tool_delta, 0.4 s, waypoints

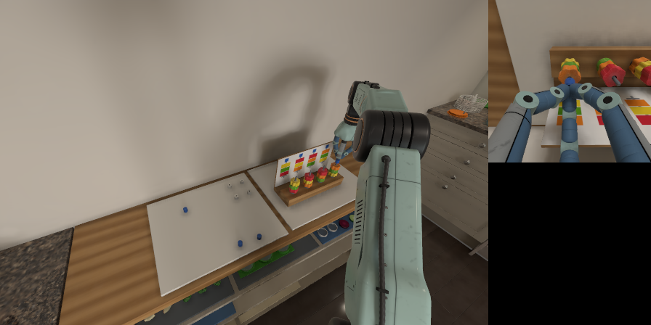R 385 498 652, 0 100 0, -100 0 6, 0, tips 0 -7 147, 6 3 147, -5 3 148. Base. Head -27 39. Camera 661, 0 63 77, 100 0 0

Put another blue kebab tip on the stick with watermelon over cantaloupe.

R501501494t500509495i487493492m513492491 B500500500
